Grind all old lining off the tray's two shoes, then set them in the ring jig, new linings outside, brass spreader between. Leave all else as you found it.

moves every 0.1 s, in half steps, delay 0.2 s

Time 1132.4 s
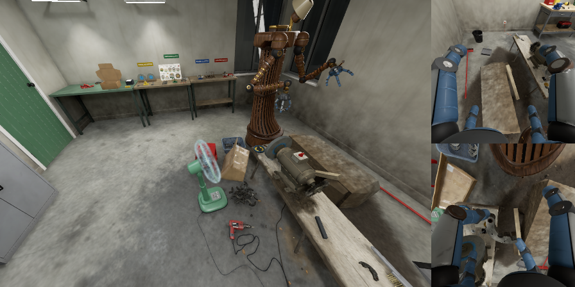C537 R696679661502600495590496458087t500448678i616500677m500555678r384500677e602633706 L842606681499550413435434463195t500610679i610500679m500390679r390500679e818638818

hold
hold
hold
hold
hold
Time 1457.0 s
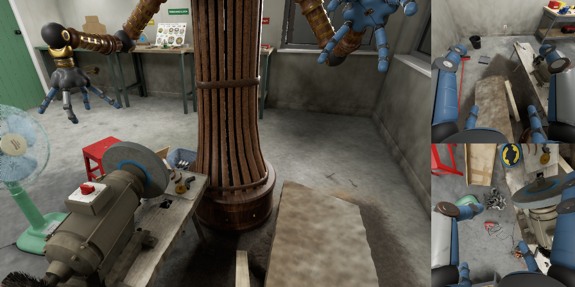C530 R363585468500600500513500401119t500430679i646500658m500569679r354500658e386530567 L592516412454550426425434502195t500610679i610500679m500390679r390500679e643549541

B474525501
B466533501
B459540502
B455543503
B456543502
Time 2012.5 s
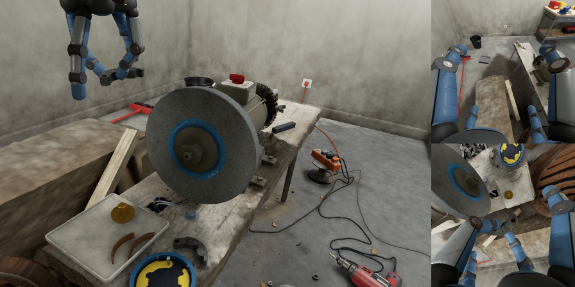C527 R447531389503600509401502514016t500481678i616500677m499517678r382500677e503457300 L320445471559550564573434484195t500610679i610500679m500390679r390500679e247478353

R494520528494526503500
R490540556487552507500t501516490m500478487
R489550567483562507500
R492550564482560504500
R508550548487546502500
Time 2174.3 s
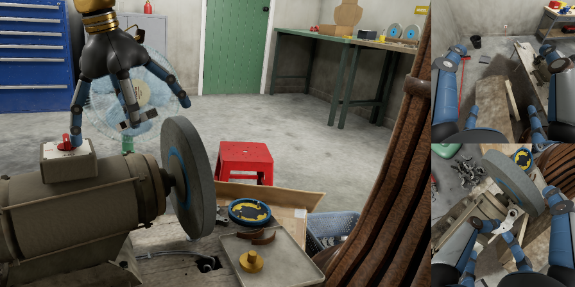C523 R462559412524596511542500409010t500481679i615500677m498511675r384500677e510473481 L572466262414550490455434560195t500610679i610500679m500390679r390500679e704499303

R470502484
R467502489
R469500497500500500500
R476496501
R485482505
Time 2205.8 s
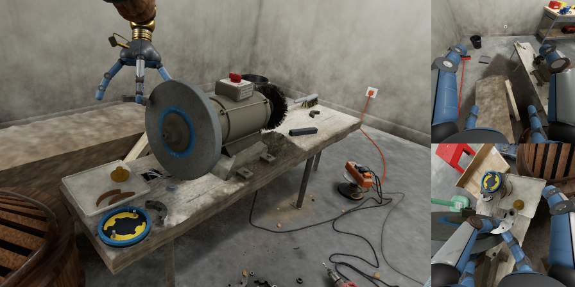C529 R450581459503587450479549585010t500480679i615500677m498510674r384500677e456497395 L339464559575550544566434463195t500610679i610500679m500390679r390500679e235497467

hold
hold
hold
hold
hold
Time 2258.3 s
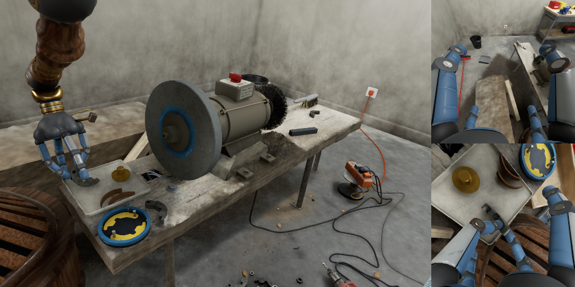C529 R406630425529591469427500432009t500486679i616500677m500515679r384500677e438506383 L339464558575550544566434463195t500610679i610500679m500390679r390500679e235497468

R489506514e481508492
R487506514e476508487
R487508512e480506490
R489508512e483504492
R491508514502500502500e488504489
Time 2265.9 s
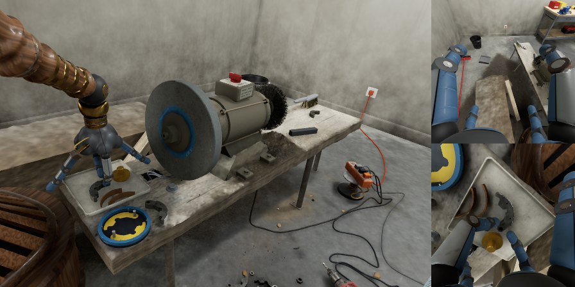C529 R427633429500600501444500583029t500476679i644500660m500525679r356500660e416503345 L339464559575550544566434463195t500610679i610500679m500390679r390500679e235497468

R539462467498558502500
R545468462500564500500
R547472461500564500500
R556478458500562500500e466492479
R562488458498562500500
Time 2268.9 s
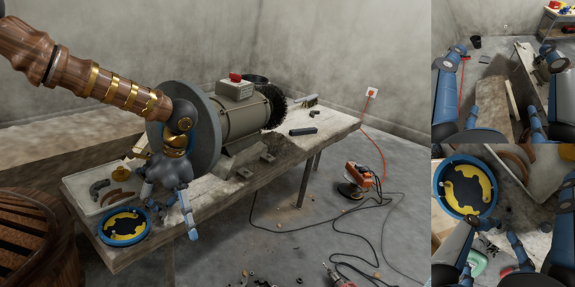C529 R476639405484599503574510566029t500476679i644500660m500525679r356500660e407512370 L339464559575550544566434463195t500610679i610500679m500390679r390500679e235497468

R500500500
hold
Rt500503500i502500498m500497500r498500498
Rt500505500m500494500
Rt500505500
Rt500505500m500494500r497500497
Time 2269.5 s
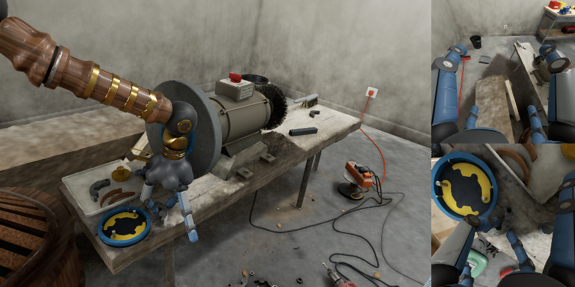C529 R476639405485599503574510566025t500478679i643500660m500523679r357500660e407512371 L339464559575550544566434463195t500610679i610500679m500390679r390500679e235497468

Rt500505500m500494500
Rt500505500m500494499
Rt500501499m500497498
Rt500504497i502500498m500493496r498500498
Rt500506496i497500502m500490494r502500502
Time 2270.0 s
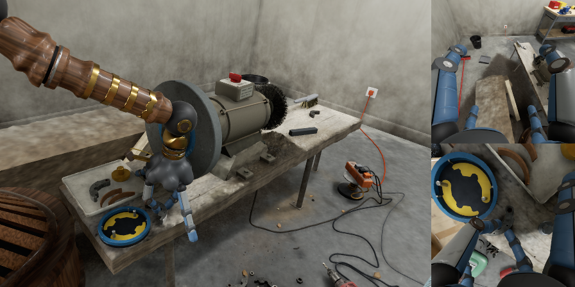C529 R476639405485599503574510566014t500483680i643500661m500517680r358500661e407512371 L339464559575550544566434463195t500610679i610500679m500390679r390500679e235497468

Rt500505497i495500504m500493496r505500504
Rt500503499i496500503m500496498
hold
Rr502500501
Rt500503498i504500497r502500501
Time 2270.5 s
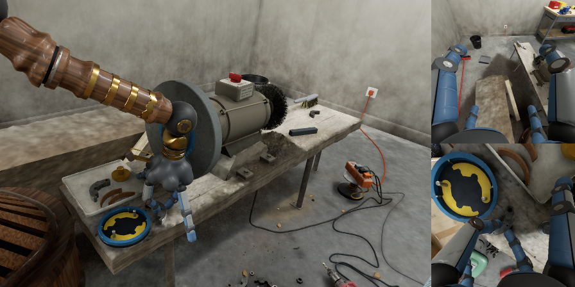C529 R476640405485599503574510566013t500483679i634500668m500516679r363500665e407512371 L339464559575550544566434463195t500610679i610500679m500390679r390500679e235497468

hold
Rr504500502
hold
hold
hold
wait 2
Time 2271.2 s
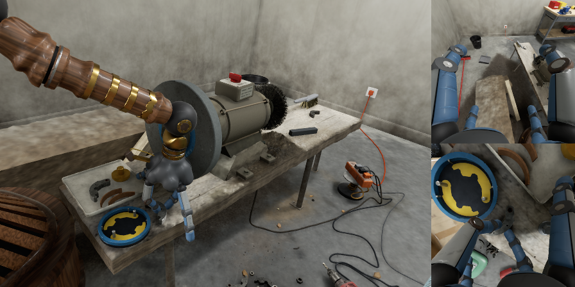C529 R476640405485599503574510566013t500483678i636500666m500516679r369500668e407512371 L339464559575550544566434463195t500610679i610500679m500390679r390500679e235497468

hold
R498498500
hold
R498498500
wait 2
R498502502502500498500
R498502502503500496500
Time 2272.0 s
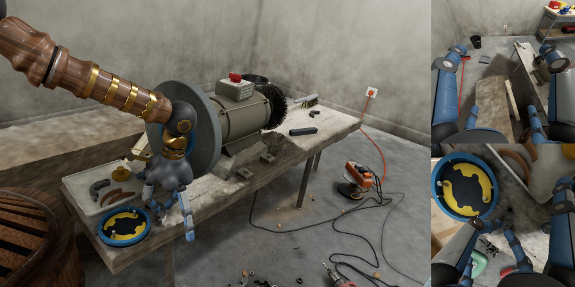C529 R476639405485599503574510566013t500483678i636500666m500516679r369500668e407512370 L339464559575550544566434463195t500610679i610500679m500390679r390500679e235497468

R498502500503500496500
R498504500505502497500
R498506502
R500506502503500496500m500495497r501500501
Rt500503499i501500499m500494497r502500502
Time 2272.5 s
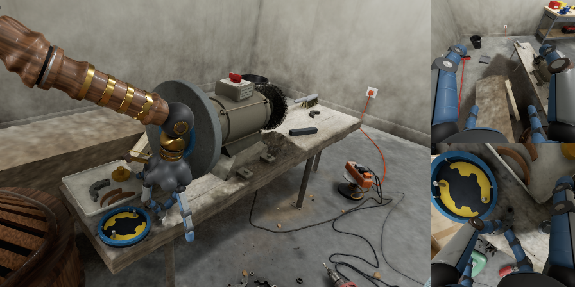C529 R476640405487599506575505566012t500484678i636500666m500516679r369500668e406511368 L339464559575550544566434463195t500610679i610500679m500390679r390500679e235497468

Ri499500500m500494497r505500503
Rt500505498i498500501m499493497r507500504
Rt500505497i498500501m499492496r508500505
R498502502t500506497i500501500m499490495r508500504
R498498502i501500499r508500504
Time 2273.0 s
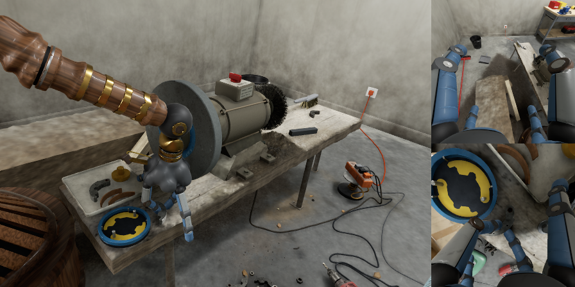C529 R476640405488599507575504566011t500484678i629500671m500515678r375500672e405511367 L339464559575550544566434463195t500610679i610500679m500390679r390500679e235497468

R497496504t500506497
R494492507t500504498m500494497r504500502
R492490511t500502499i506500496m500497499r499500499
R489490512i509500494r494500497
R489490512i510500493r492500496
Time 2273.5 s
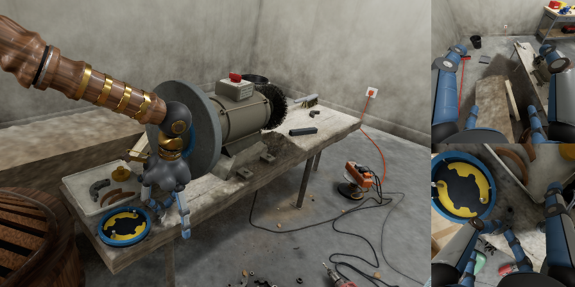C529 R475639406488599507575504566011t500484678i625500674m500515679r383500676e405511365 L339464559575550544566434463195t500610679i610500679m500390679r390500679e235497468

R493492507t500504498m500495497r493500497
Ri505500497m500493496r498500499
R498500502t500505497i503500498m500492496r503500502
Rt500506497i501500499m499492496r506500503
R498496502t500507496i498500501m499490495r507500503
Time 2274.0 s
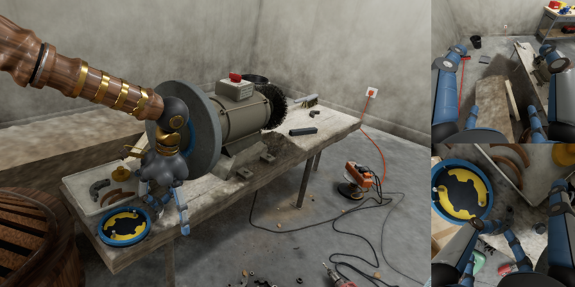C529 R474637408488599507575504566011t500484678i632500669m500515679r376500673e404511364 L339464559575550544566434463195t500610679i610500679m500390679r390500679e235497468

R496478501t500507496
R490458500i495500503r504500502
R477452503500494498500i494500503m500490494
R463456509501486496500
R439466520499476494500i495500503
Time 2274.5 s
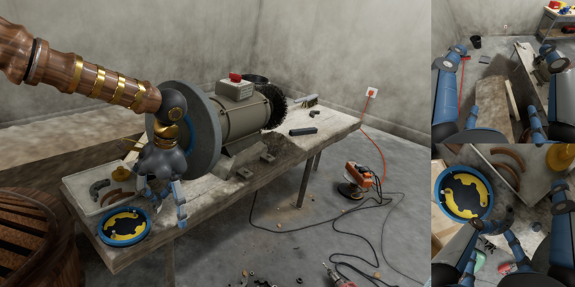C529 R471630408489599507574503567011t500484678i627500672m500515679r383500676e401509356 L339464559575550544566434463195t500610679i610500679m500390679r390500679e235497468

R417476528496466491500i494500503m500489494
R405482534496460489500
R407484534496458489500
R418490530497448493500i497500501e518480461
R428494530498438498500e535482470
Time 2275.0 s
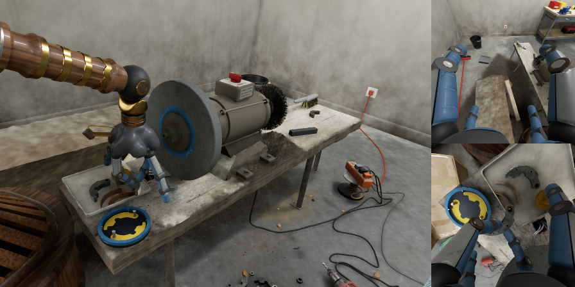C529 R450623415498600501549500587010t500484678i619500676m500515678r384500677e397503341 L339464559575550544566434463195t500610679i610500679m500390679r390500679e235497468

R441498527500434500500i497500501e543486478
R452502523500434500500
R457502522500434502500
R457502522500434502500
R457502520500434500500
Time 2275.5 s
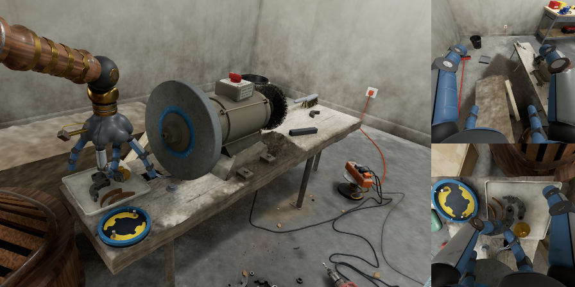C529 R435622421500600500490500600010t500484678i616500677m500515678r384500677e408500337 L339464559575550544566434463195t500610679i610500679m500390679r390500679e235497468

R457502520500434500500
R456502524500434502500
R458502524500436502500
R459506522498436500500
R459510522498434500500
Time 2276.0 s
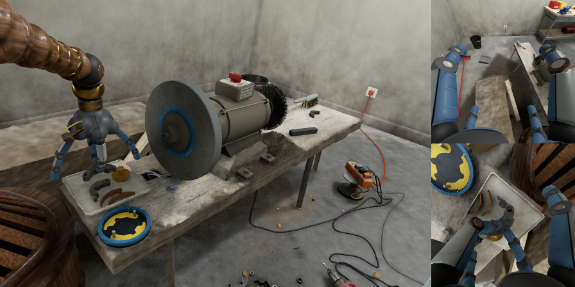C529 R423622427499600500433500575010t500484678i616500677m500515678r384500677e421499339 L339464559575550544566434463195t500610679i610500679m500390679r390500679e235497468

R461516523496434501500
R463522523492436500500e545508550
R465524523490436500500
R465524523492436500500
R467526520492442500500
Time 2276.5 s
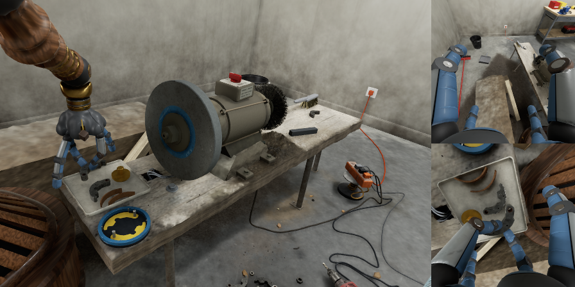C529 R413627432501600494402502521010t500484678i616500677m500515678r384500677e432501352 L339464559575550544566434463195t500610679i610500679m500390679r390500679e235497468

R474528515494454501500
R485524511496474501500
R495522505498490502500
R500520502
R500520500
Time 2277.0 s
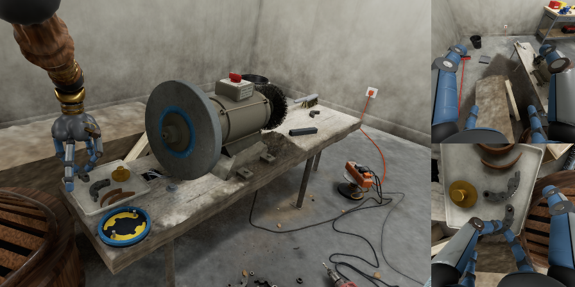C529 R407634436503599490401501485010t500484678i616500677m500515678r384500677e433505363 L339464559575550544566434463195t500610679i610500679m500390679r390500679e235497468

R500520502
R500520502
R500512502
hold
hold
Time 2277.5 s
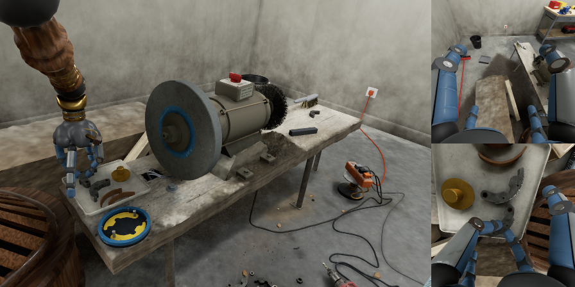C529 R408638436503599490401501486010t500484678i616500677m500515678r384500677e431506365 L339464559575550544566434463195t500610679i610500679m500390679r390500679e235497468

hold
hold
R500502502
R502504502
hold
Rm499490494
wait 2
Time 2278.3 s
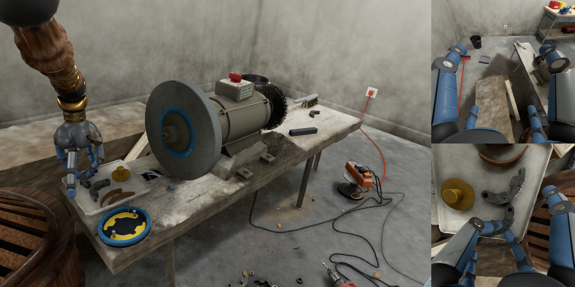C529 R408639436503599490401501486010t500484678i616500677m500515678r384500677e431506365 L339464559575550544566434463195t500610679i610500679m500390679r390500679e235497468

Rt500504498m500495497
Rt500501500m501500500
Rt500499500m500501500
Rt500498500m500502500
Rt500498500m500502500
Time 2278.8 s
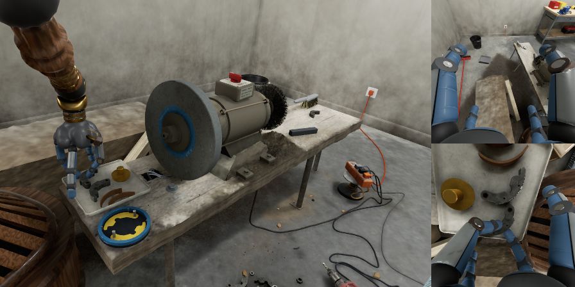C529 R408639436503599490401501486012t500484679i616500677m500516678r384500677e431506365 L339464559575550544566434463195t500610679i610500679m500390679r390500679e235497468

Rt500497499m500503500
Rt500493499i513500494m500507500r488500494
Rt500492500i517500491r481500489
Ri517500490m500505501r477500485
Rt500499501i515500490r484500489
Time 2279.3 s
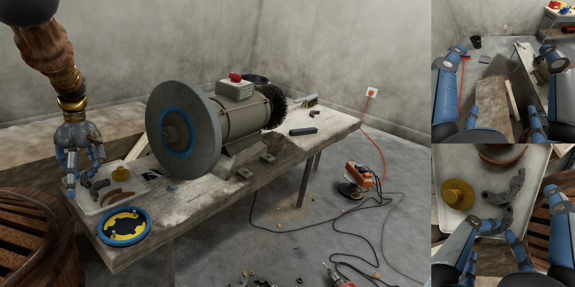C529 R408638436503599490401501486025t500476678i625500673m500521678r375500673e431506365 L339464559575550544566434463195t500610679i610500679m500390679r390500679e235497468

Ri514500489r488500491
Rt500502500i511500491r493500495
Rr495500496
hold
hold
Rr499500499
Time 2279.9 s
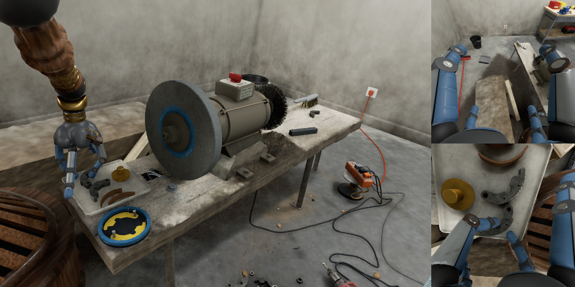C529 R408638436503599490401501486029t500475679i641500662m500524679r354500658e431506365 L339464559575550544566434463195t500610679i610500679m500390679r390500679e235497468

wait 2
R500488500500496498500
R500476498498490498500
R506480491496474497500
R509494486496458497500
R512502482495450497500
R510502484493448496500
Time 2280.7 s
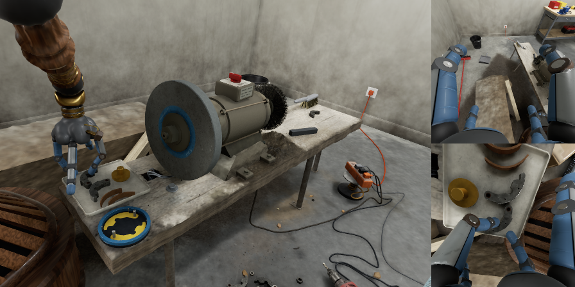C529 R409634434506599490404503472029t500475679i641500662m500524679r354500657e436504365 L339464559575550544566434463195t500610679i610500679m500390679r390500679e235497468

R511500484493448496500
R512502482493450496500
R510506484493456496500e537488520
R507510487492464498500e528490522
R506516493494480499500
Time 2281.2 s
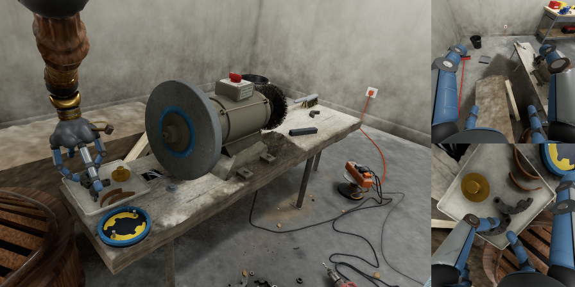C529 R412635429514598489428502430029t500475679i641500662m500524679r354500657e445501370 L339464559575550544566434463195t500610679i610500679m500390679r390500679e235497468

R500520498498494500500
R498522500
R500520502
R502514502
hold
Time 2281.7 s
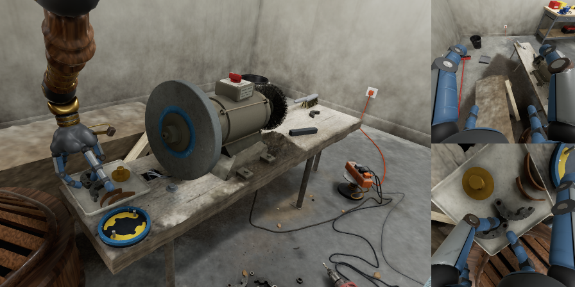C529 R413639427517598488438501421029t500475679i641500662m500524679r354500657e444502373 L339464559575550544566434463195t500610679i610500679m500390679r390500679e235497467

hold
Rt500505500i505500495m500495500
hold
hold
Rt500505500m499495500
Rm499496500
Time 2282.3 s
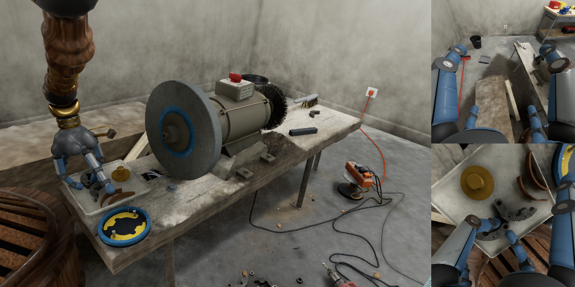C529 R413640427517598488438501421020t500480679i640500662m501520679r354500657e444502373 L339464559575550544566434463195t500610679i610500679m500390679r390500679e235497467

Rt500504500m499496500
Rt500505500m499495500
Rt500502499m499497498r501500501
Rt500505496i503500498m499492495r505500505
Rt500508494i498500502m499487491r507500506
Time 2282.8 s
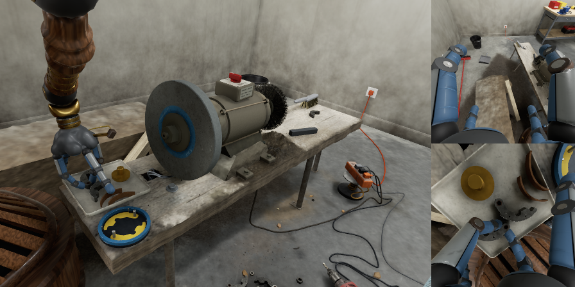C529 R413640427517598488438501421012t500484680i640500663m501516679r354500658e444502373 L339464559575550544566434463195t500610679i610500679m500390679r390500679e235497467

Ri494500504m500487493r508500506
Rt500507497i491500507m500491495r508500506
Rt500503499i492500506m500495498r508500506
Ri493500505m500496498r508500505
Rt500504498i498500501m500494497r508500505
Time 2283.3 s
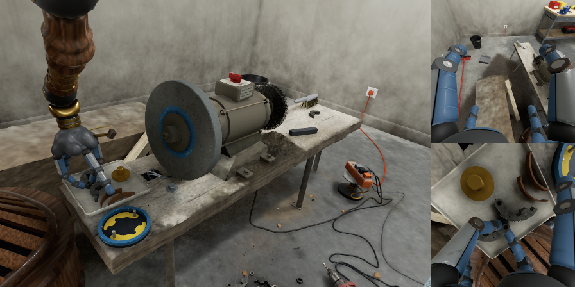C529 R413640427517598488438501422010t500485678i635500667m500514678r364500665e444502373 L339464559575550544566434463195t500610679i610500679m500390679r390500679e235497467

Rt500505497i499500500m500493496r508500505
Rt500506497i498500501m500491495r508500505
Rt500507496i494500504m500490494r509500505
Rt500504498i492500504m500494497
Rt500503499i495500503m500496498r503500501
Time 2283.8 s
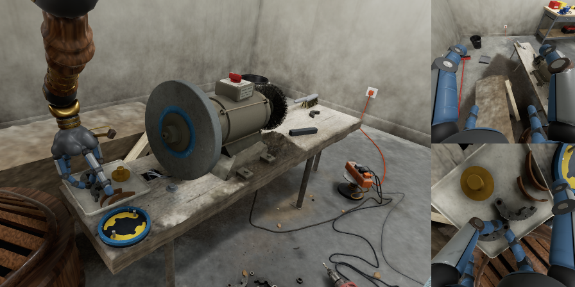C529 R413640427517598488438501422010t500484678i630500670m500515678r376500673e444502373 L339464559575550544566434463195t500610679i610500679m500390679r390500679e235497467

Ri499500500r499500499
Rt500504498i499500500m500494497r497500498
Rt500505497m500492496r499500500
R498500502t500506497i496500502m500490495r502500501
R498492502t500507496i495500502m500489494r504500502
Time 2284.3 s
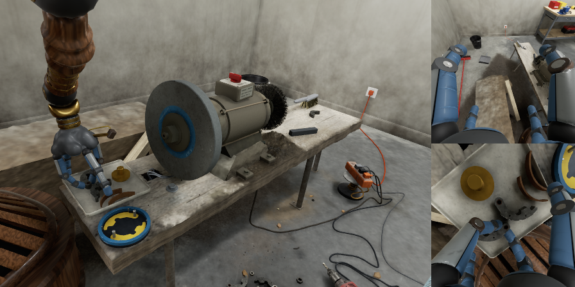C529 R413640427517598488438501422011t500485678i622500674m500515678r378500674e444502373 L339464559575550544566434463195t500610679i610500679m500390679r390500679e235497467

R500486502t500504498i495500502m500493497r504500502
R500482502503504505500t500503498i499500500m500496498r499500500
R497480504508508510500i504500498r496500498
R497478505512514513500t500504498i505500498m500494497
R494478507513516517500t500505498i502500499m500492496r499500499
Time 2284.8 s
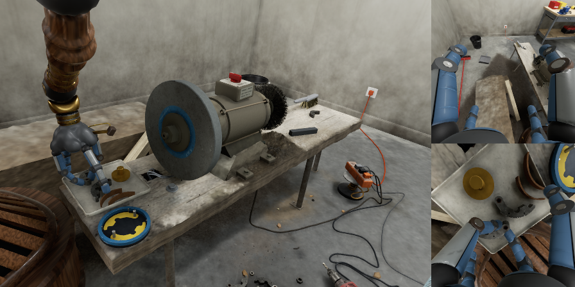C529 R413635428512599491435501424011t500484678i620500675m501515678r379500675e447500370 L339464559575550544566434463195t500610679i610500679m500390679r390500679e235497467

R495478505514518519500t500506497i498500501m499491495r503500501
R497484505511514515500t500507496i496500502m499490494r504500502
R497492504t500508496i496500502m499489494r504500502
Rt500508495
Ri497500501r502500501
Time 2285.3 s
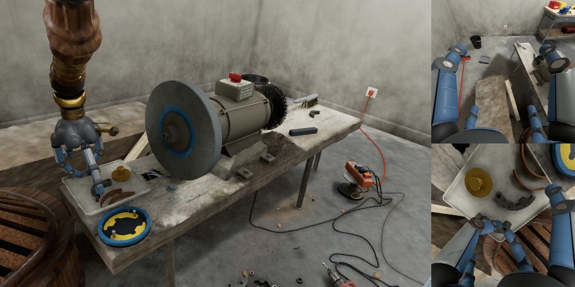C529 R411631429500600499427500432010t500484679i618500676m500514678r382500676e451495361 L339464559575550544566434463195t500610679i610500679m500390679r390500679e235497467

Ri498500501r502500501
R494502511
R485502525502502500500
R482500527
R490500516
